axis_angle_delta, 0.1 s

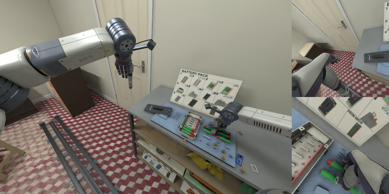R 411 -527 13, -19 23 -95, 60 -74 -30, 6, tips 17 32 107, 18 62 108, 7 44 74, -10 40 66, -21 39 60. L 589 -39 341, 0 0 -100, -100 0 0, 96, tips 15 12 123, 21 -106 124, 4 -106 125, -13 -107 122, -28 -104 102. Base. Camera 135 -19 559, 79 -18 -58, -23 -97 0

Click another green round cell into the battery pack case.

right position: 0.0 0.0 -0.2; rotation: 0.53 0.84 0.12 0.4; gripper: 0.5; thumb: 0.0 -0.1 -0.1; index: 0.0 -0.4 0.0; middle: 0.0 0.0 0.0; ring: 0.0 0.0 0.0; little: 0.0 0.0 0.0
left position: 0.0 0.0 0.0
